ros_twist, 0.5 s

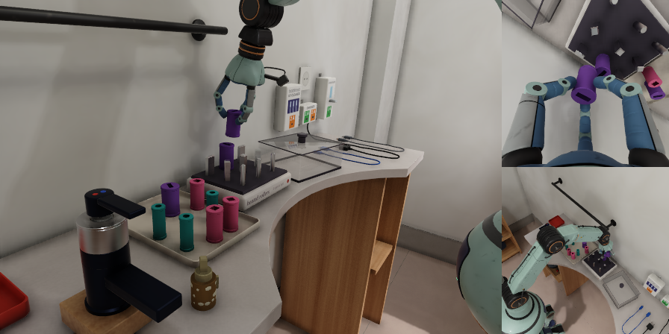R 615 33 178, 27 2 -96, -21 98 -4, 33, tips 0 -24 146, 19 11 146, -23 13 146. Base. Camera -18 639 350, 65 -69 -33, -72 -70 4

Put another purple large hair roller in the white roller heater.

twist: {linear: {x: 0.007, y: -0.049, z: -0.043}, angular: {x: -0.01, y: 0.02, z: -0.03}}
gripper: {position: 0.018}
thumb: {thumb_x: 0.000, thumb_y: 0.000, thumb_z: 0.000}
index: {index_x: 0.000, index_y: 0.000, index_z: 0.000}
middle: {middle_x: 0.000, middle_y: 0.000, middle_z: 0.000}
cmd_vel: {linear: {x: 0.000, y: 0.000}, angular: {z: 0.000}}
